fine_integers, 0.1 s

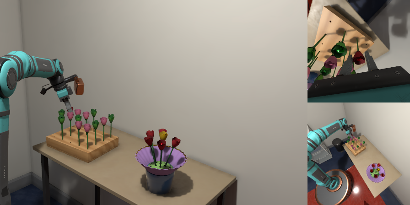R 735 170 154, 22 -27 -94, 76 64 0, 36. Base. Camera -539 -761 735, 88 34 -32, 38 -93 6
73473,17017,15430,11871,25555,-2166,3635,0,0,0

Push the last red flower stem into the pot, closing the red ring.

73481,17029,15368,11880,25533,-2066,3335,-6,5,-1
